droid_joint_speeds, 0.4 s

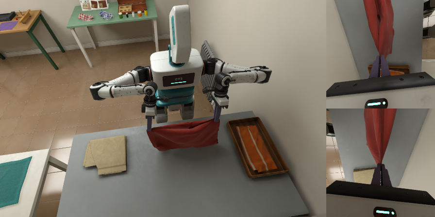R joints 114 49 -85 125 93 -103 -14, 419 -220 317, 36 -16 -92, 93 -1 36, 3. L joints 108 51 -77 125 95 -98 -16, 415 183 317, 35 -3 -93, -94 2 -35, 5. Torso joints 384. Base. Camera 869 -157 1143, -58 4 -82, 12 99 -4

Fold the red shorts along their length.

[0.04, 0.23, 0.04, 0.28, 0.22, 0.02, 0.02, 0.96, 0.02, -0.03, 0.05, 0.27, 0.22, -0.04, 0.36, 0.95, -0.004, 0.000, 0.000, 0.000]
